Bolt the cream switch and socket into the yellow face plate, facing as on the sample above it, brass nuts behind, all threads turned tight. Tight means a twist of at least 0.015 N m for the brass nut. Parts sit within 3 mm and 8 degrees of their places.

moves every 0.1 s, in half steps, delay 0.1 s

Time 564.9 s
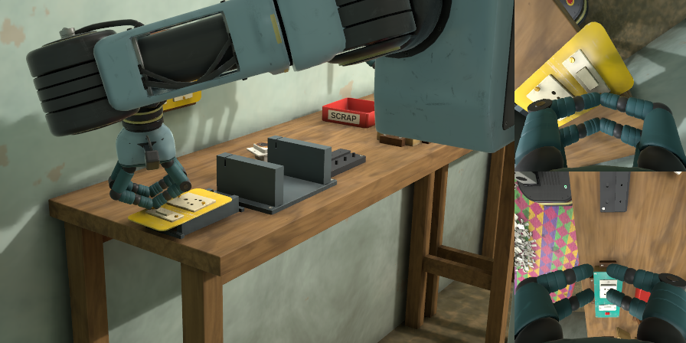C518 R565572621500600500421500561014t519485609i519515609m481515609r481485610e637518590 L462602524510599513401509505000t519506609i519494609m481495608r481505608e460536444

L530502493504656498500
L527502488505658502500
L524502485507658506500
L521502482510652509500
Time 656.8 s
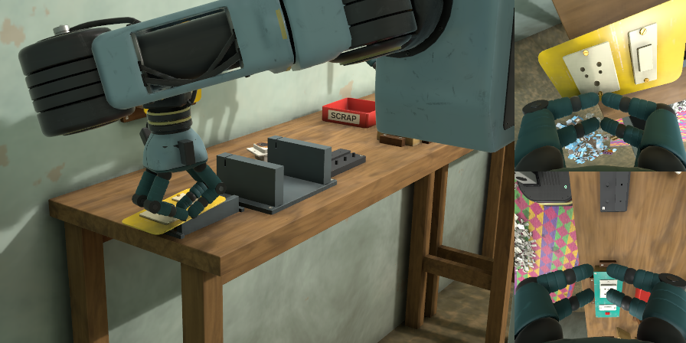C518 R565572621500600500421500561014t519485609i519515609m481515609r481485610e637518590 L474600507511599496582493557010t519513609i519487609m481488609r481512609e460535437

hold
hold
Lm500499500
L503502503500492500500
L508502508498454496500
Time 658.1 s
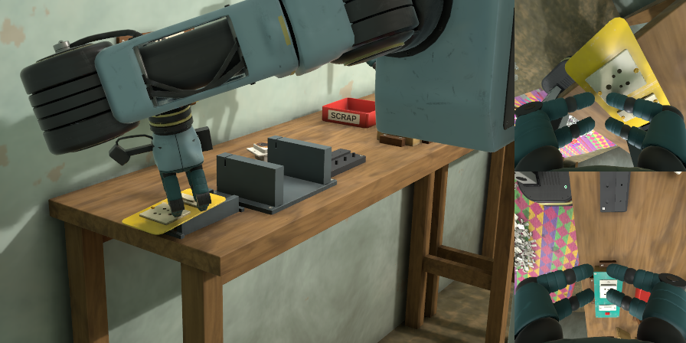C518 R565572621500600500421500561014t519485609i519515609m481515609r481485610e637518590 L475600513514598511458496591012t519514609i519486609m481486609r481514609e461539435

L486500519493354490500
L484502514494354492500
L481502511492352492500
L481502506494352492500
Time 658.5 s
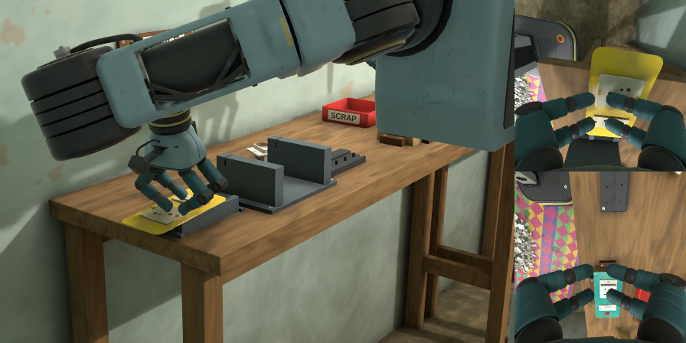C518 R565572621500600500421500561014t519485609i519515609m481515609r481485610e637518590 L472600515508598516405502532012t519514609i519486609m481486609r481514609e462540434

L481502502494352492500
L481502497494354492500e503504477
L482504493494354492500
L484504488494354492500
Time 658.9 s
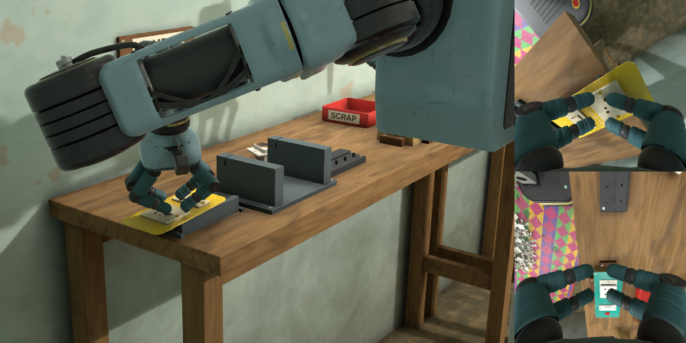C518 R565572621500600500421500561014t519485609i519515609m481515609r481485610e637518590 L468600515498599515418507444012t519514609i519486609m481486609r481514609e462542434

L487504486494358492500
L493508488495386493500
L499512492496420495500
L500512496
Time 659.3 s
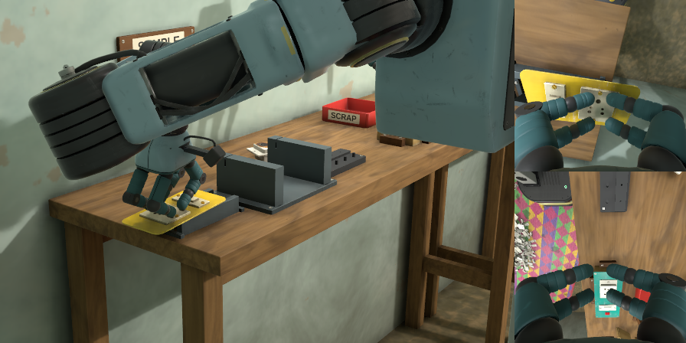C518 R565572621500600500421500561014t519485609i519515609m481515609r481485610e637519590 L466601513494599510464507407012t519514609i519486609m481486609r481514609e463545435

L502508499499480498500
hold
hold
L503502501
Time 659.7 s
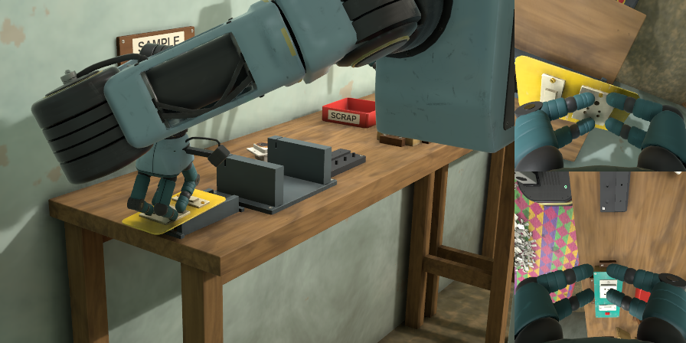C518 R565572621500600500421500561014t519485609i519515609m481515609r481485610e637519590 L466602513494599510469507405012t519514609i519486609m481486609r481514609e463545435

hold
hold
hold
hold
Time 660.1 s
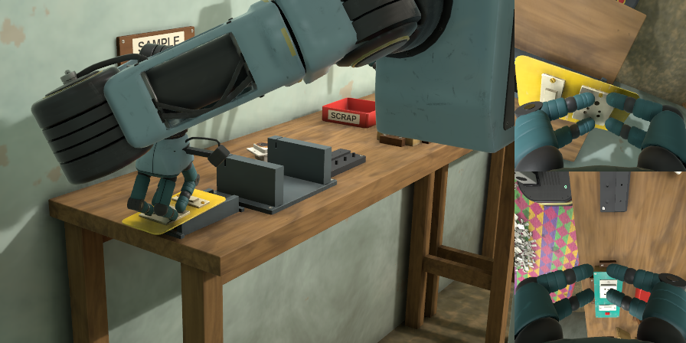C518 R565572621500600500421500561014t519485609i519515609m481515609r481485610e637519590 L466602513494599510469507405012t519514609i519486609m481486609r481514609e463545435

Lt500495500i500505500m500505500r500495500
hold
L502502499t500495500m500505500r500495500
Lt500495500i500505500m500505500r500495500
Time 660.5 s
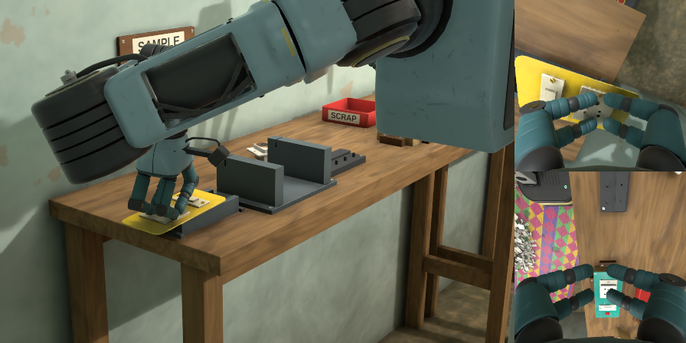C518 R565572621500600500421500561014t519485609i519515609m481515609r481485610e637519590 L466602512494599510469507405003t519510609i519490609m481490609r481510609e463545434

Lt500495500i500505500m500505500r500495500
Lm500505500r500495500
Lt500498498i500504497m500504497r500496497
Lt500493494i500511492m500511491r500489491
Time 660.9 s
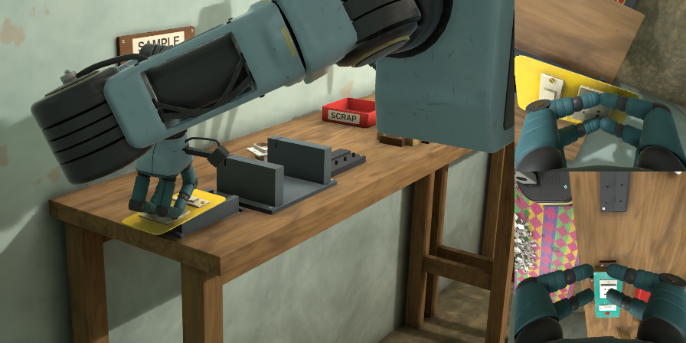C518 R565572621500600500421500561014t519485609i519515609m481515609r481485610e637519590 L466602512494599510469507405000t519506609i519493609m481493610r481506610e463545434

Lt500489490i500516485m500517484r500484485
Lt500488490i500517485m500517484r500483485
Lm500516485r500484486
hold
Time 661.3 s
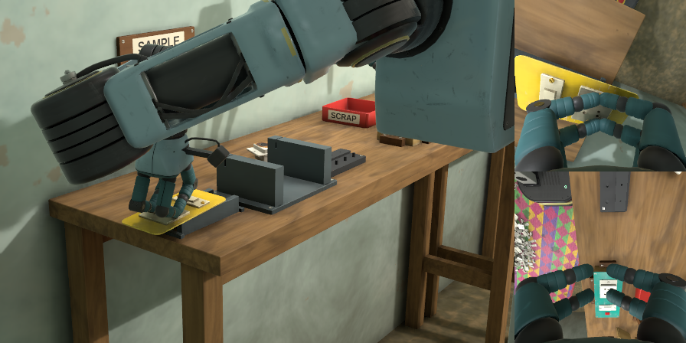C518 R565572621500600500421500561014t519485609i519515609m481515609r481485610e637519590 L466602512494599510469507405000t519506609i519494609m481495608r481505608e463545434

Li500517484
hold
hold
hold
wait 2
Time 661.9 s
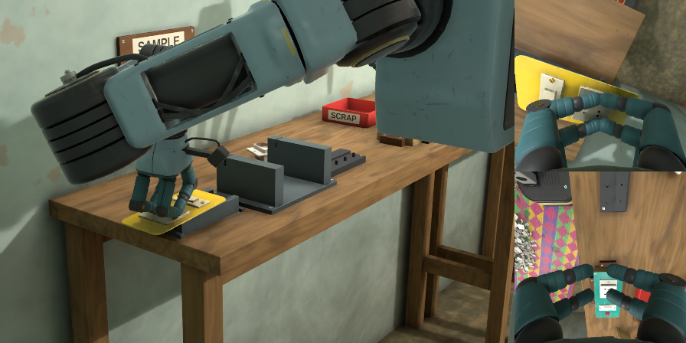C518 R565572621500600500421500561014t519485609i519515609m481515609r481485610e637519590 L466602512494599510469507405000t519505609i519493609m481495608r481505608e463545434

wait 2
L503502503
hold
L504502505
L505502507
hold
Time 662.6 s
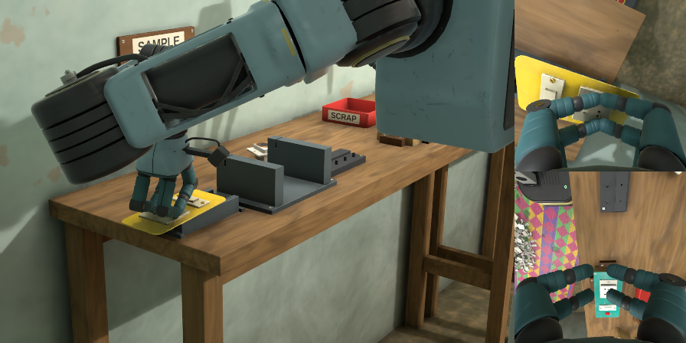C518 R565572621500600500421500561014t519485609i519515609m481515609r481485610e637519590 L466602513494599510469507405000t519505609i519493609m481495608r481505608e463545435

hold
L506502504
hold
hold
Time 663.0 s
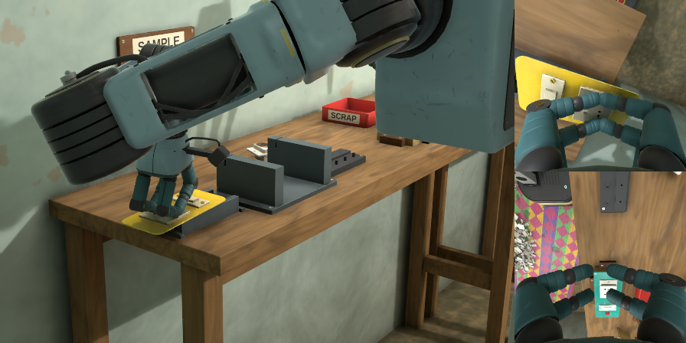C518 R565572621500600500421500561014t519485609i519515609m481515609r481485610e637519590 L466602513494599510469507405000t519506609i519494609m481495608r481505608e463545435

L508502509501526502500
L510502513502554504500
L512502517502574505500
L514502518504582505500
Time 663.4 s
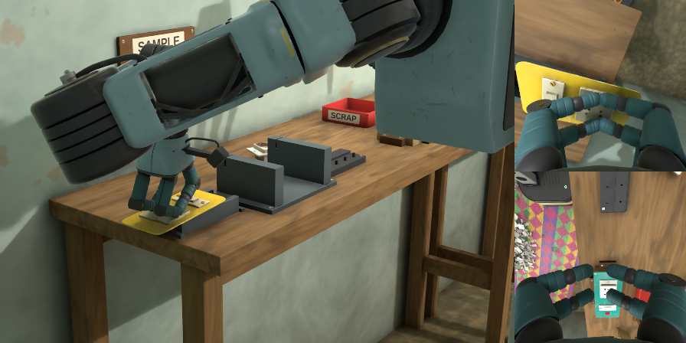C518 R565572621500600500421500561014t519485609i519515609m481515609r481485610e637519590 L467602513495599511454507412000t519506609i519494609m481495608r481505608e463545435

L515502515504586505500
L517502514504584505500
L514502511504562505500
hold
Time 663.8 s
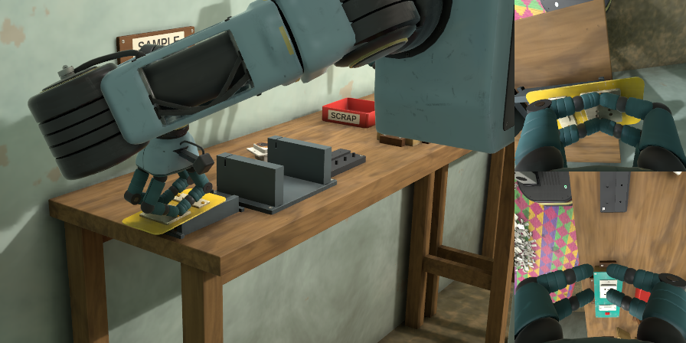C518 R565572621500600500421500561014t519485609i519515609m481515609r481485610e637519590 L468602515499599515417507444000t519506609i519494609m481495608r481505608e463544435

hold
hold
hold
hold
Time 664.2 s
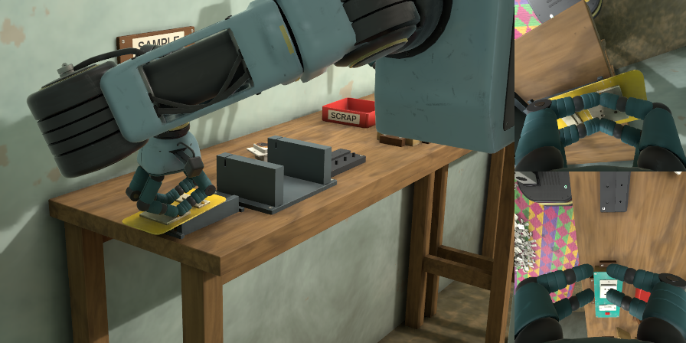C518 R565572621500600500421500561014t519485609i519515609m481515609r481485610e637519590 L469602515499599516414507450000t519506609i519494609m481495608r481505608e463544434

hold
hold
L509502505500508500500
L514502507502544504500
L520502506502588505500
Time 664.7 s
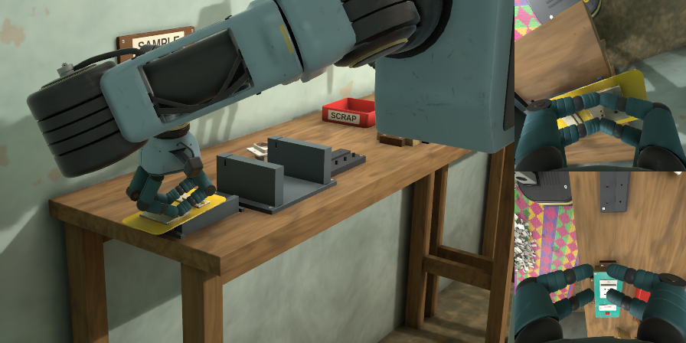C518 R565572621500600500421500561014t519485609i519515609m481515609r481485610e637519590 L469602516500599516411507456000t519506609i519494609m481495608r481505608e463543434

L527502506506624508500
L529502502506644508500
L529502496508652508500
L529502492508656508500
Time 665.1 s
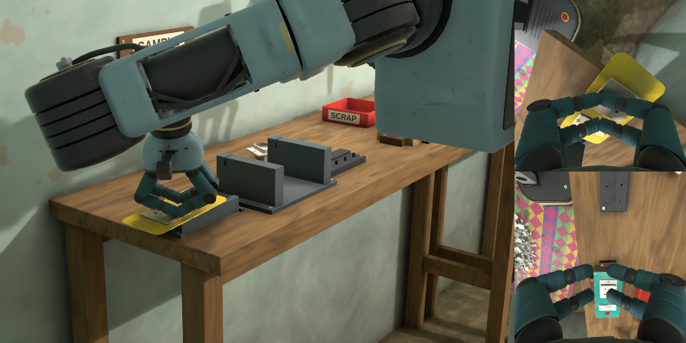C518 R565572621500600500421500561014t519485609i519515609m481515609r481485610e637519590 L473601516509598516407502537000t519506609i519494609m481495608r481505608e462542434

L525502487508656509500
L522502486508656509500e495478483
L517504484508650508500
L514504483506644508500
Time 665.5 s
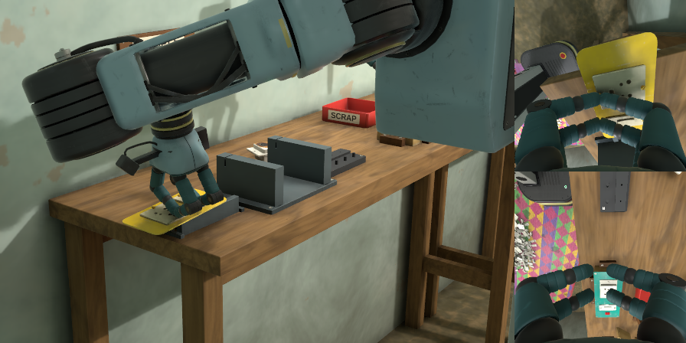C518 R565572621500600500421500561014t519485609i519515609m481515609r481485610e637518590 L476601513515598510466496594000t519506609i519494609m481495608r481505608e461539435

L510504483506634508500
L507504486505624507500
L503504488505614507500
L501504488504608505500
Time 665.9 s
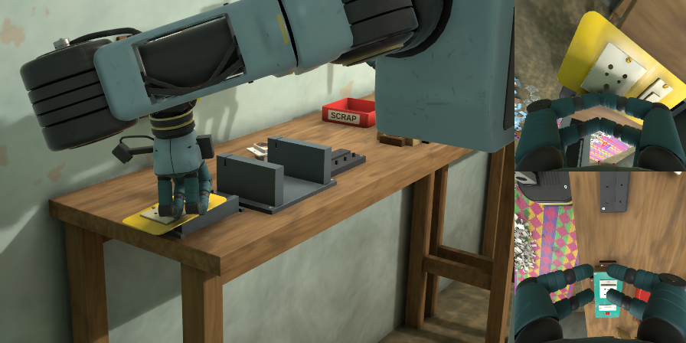C518 R565572621500600500421500561014t519485609i519515609m481515609r481485610e637518590 L476602510515599503526493596000t519506609i519494609m481495608r481505608e461538436

L498504490504602505500
L497504493504598505500
L495504493502592505500
L496504495502584505500
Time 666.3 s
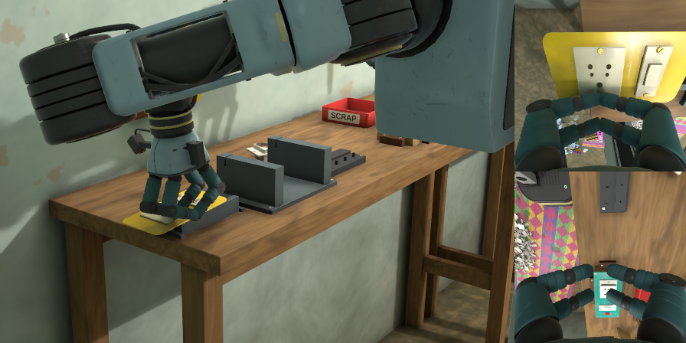C518 R565572621500600500421500561014t519485609i519515609m481515609r481485610e637518590 L475602507512599497577493564000t519505609i519493609m481495608r481505608e460537437

L497502499502560504500
L501502502
hold
hold
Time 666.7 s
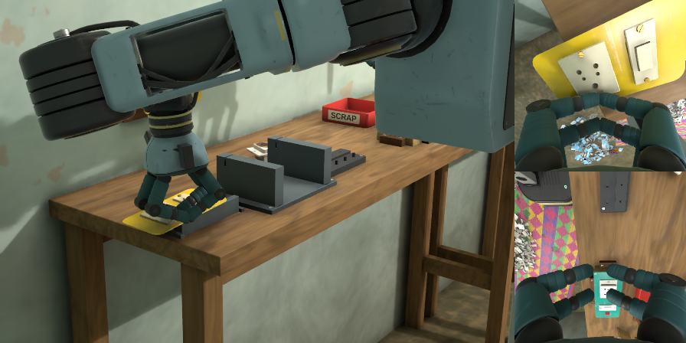C518 R565572621500600500421500561014t519485609i519515609m481515609r481485610e637518590 L474602507510599496588493548000t519505609i519493609m481495608r481505608e460536438

hold
hold
L503502501
L502502499t500489491i500518483
hold
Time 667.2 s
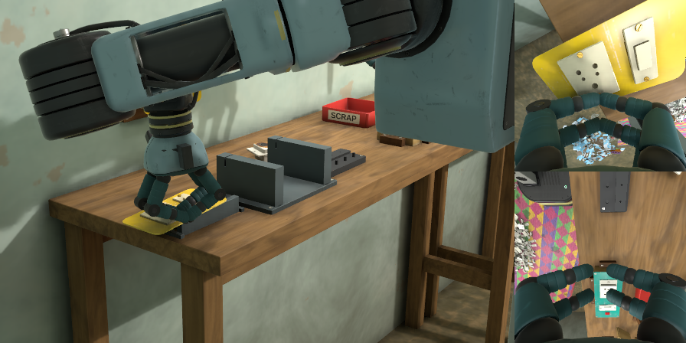C518 R565572621500600500421500561014t519485609i519515609m481515609r481485610e637518590 L474602507510599496588493547000t519505609i519493609m481495608r481505608e460536437

L502502499
hold
hold
hold
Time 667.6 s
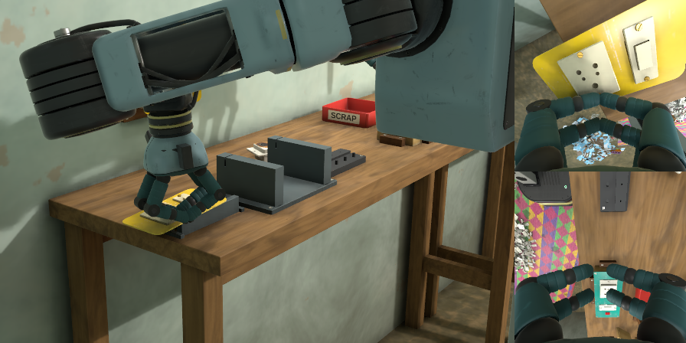C518 R565572621500600500421500561014t519485609i519515609m481515609r481485610e637518590 L474602506510599496588493547000t519505609i519493609m481495608r481505608e460536437

hold
hold
Lt500490492i500516485m500515487r500486488
L503500501500498500500t500495497i500508494m500507495r500493495
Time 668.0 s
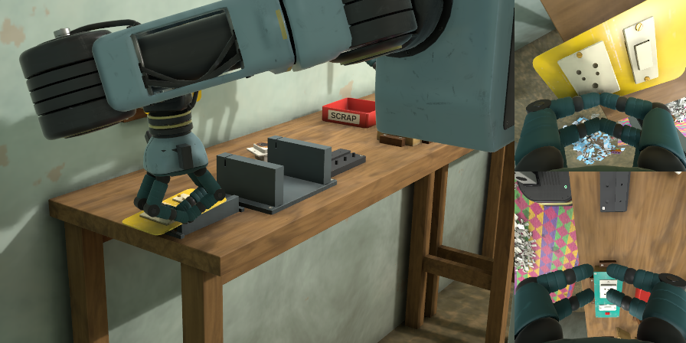C518 R565572621500600500421500561014t519485609i519515609m481515609r481485610e637518590 L474602506510599496588493547000t519505609i519493609m481495608r481505608e460536437

L503494503500484500500t500501500i500499500m500499500r500501500
L505490502499472498500t500503500i500497500m500497500r500503500
L505490502499474498500t500509500i500492500m500492500r500508500
Li500494500
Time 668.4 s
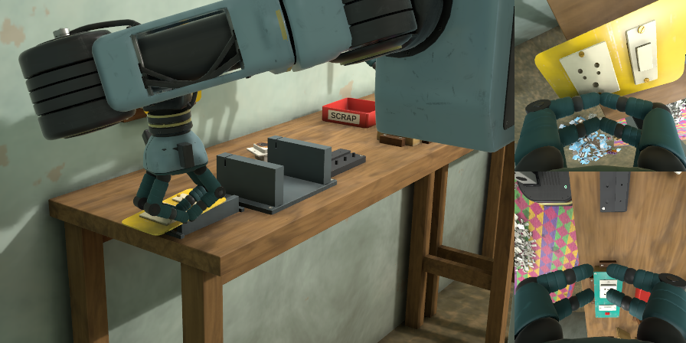C518 R565572621500600500421500561014t519485609i519515609m481515609r481485610e637518590 L474601506511599497582493556002t519509609i519491609m481492609r481508609e460536436

Li500495500r500506500
Lm500497500
hold
hold
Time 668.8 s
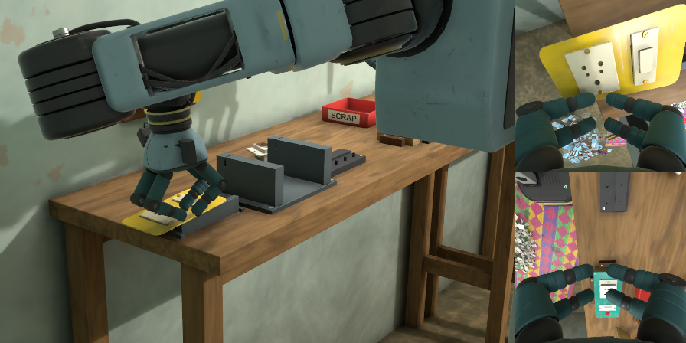C518 R565572621500600500421500561014t519485609i519515609m481515609r481485610e637518590 L474600506511599497581493559012t519514609i519486609m481486609r481514609e460536436

L508502508497454499500
L513502514496410495500e502500475
L513500520495376493500
L511500521494362492500
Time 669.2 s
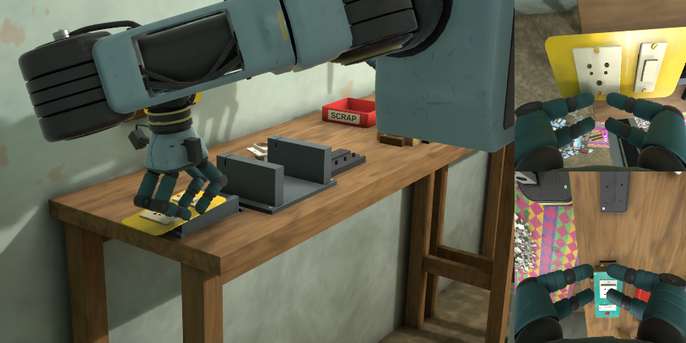C518 R565572621500600500421500561014t519485609i519515609m481515609r481485610e637518590 L475600508514599500553493584012t519514609i519486609m481486609r481514609e460536436

L508500523494356492500
L506500524494354492500
L500500524493354490500
L495500524493354490500
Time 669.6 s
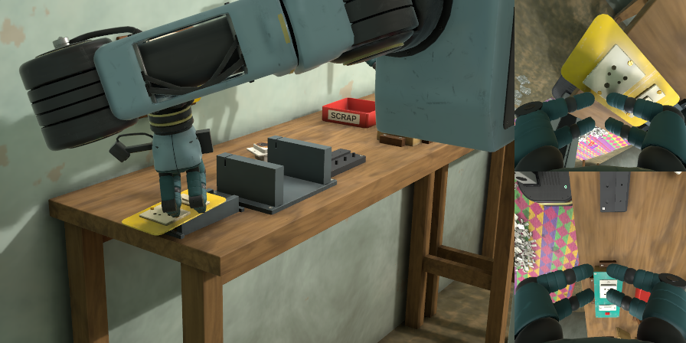C518 R565572621500600500421500561014t519485609i519515609m481515609r481485610e637518590 L476600512515598510467496594012t519514609i519486609m481486609r481514609e461538435

L489500520493354490500
L488500518492354492500e503502472
L484502514492354492500e503500472
L482502510494354492500
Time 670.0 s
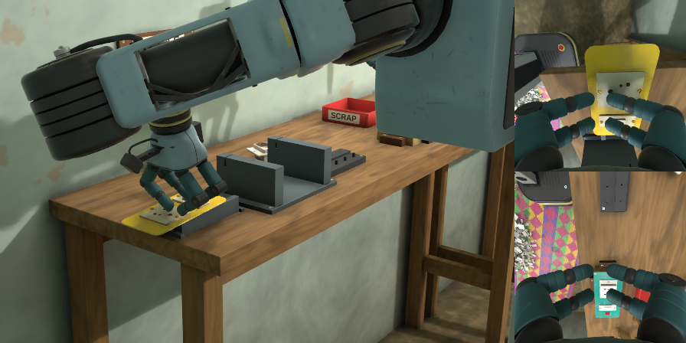C518 R565572621500600500421500561014t519485609i519515609m481515609r481485610e637518590 L473600515510598515413501550012t519514609i519486609m481486609r481514609e461540434

L481502506494354492500
L481502502494354492500
L481502497494354492500
L482502493494354492500
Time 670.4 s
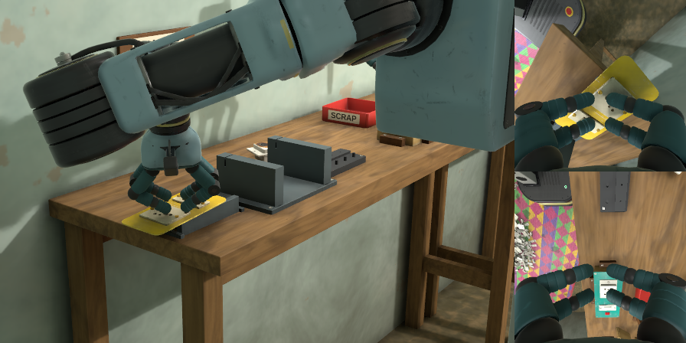C518 R565572621500600500421500561014t519485609i519515609m481515609r481485610e637518590 L470600515501599516404506471012t519514609i519486609m481486609r481514609e462542434

L484504489494354492500
L487504486494358492500e505508481
L493510488495386493500
L497512493497422497500
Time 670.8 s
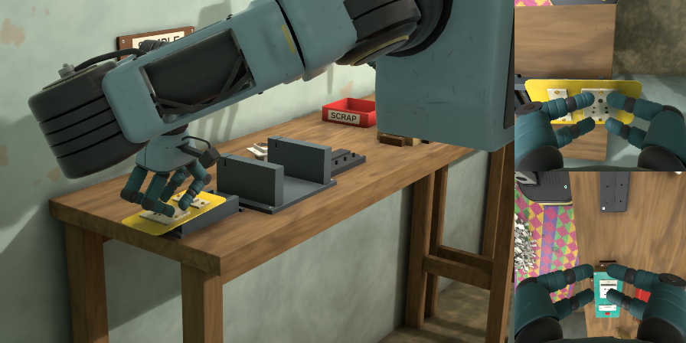C518 R565572621500600500421500561014t519485609i519515609m481515609r481485610e637518590 L467601513495599511457507410012t519514609i519486609m481486609r481514609e463544434

L500512496497456499500
hold
hold
L503502501
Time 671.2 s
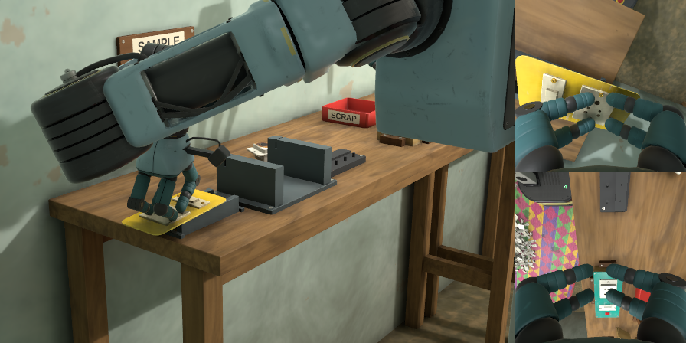C518 R565572621500600500421500561014t519485609i519515609m481515609r481485610e637518590 L466602512493599509470507405012t519514609i519486609m481486609r481514609e463545435

hold
hold
Lt500495500i500505500m500505500r500495500
hold
Lt500495500m500505500
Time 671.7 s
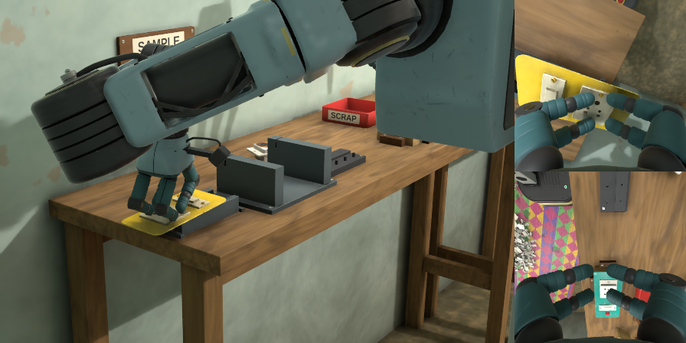C518 R565572621500600500421500561014t519485609i519515609m481515609r481485610e637518590 L466602512494599509470507405006t519511609i519489609m481489609r481511609e463545435

Lt500495500i500505500m500505500r500495500
Lt500495500i500505500m500505500r500495500
Lt500495500m500505500
Lt500498498i500503498m500504497r500497498
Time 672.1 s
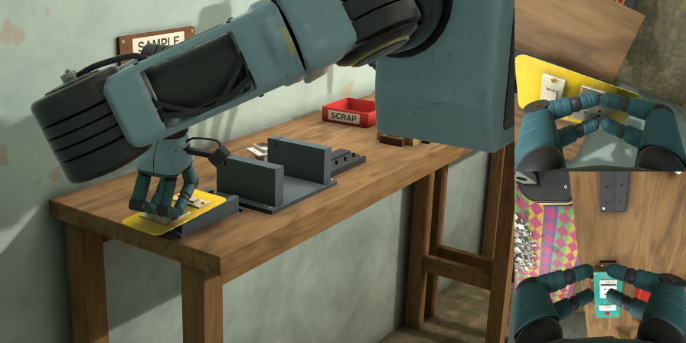C518 R565572621500600500421500561014t519485609i519515609m481515609r481485610e637518590 L466602512493599509469507405000t519507609i519493609m481493609r481507609e463545435

Lt500493494i500510492m500511491r500490492
L503502501t500489490i500516485m500516485r500484485
Lt500488490i500517484m500517484r500483485
Lm500516485
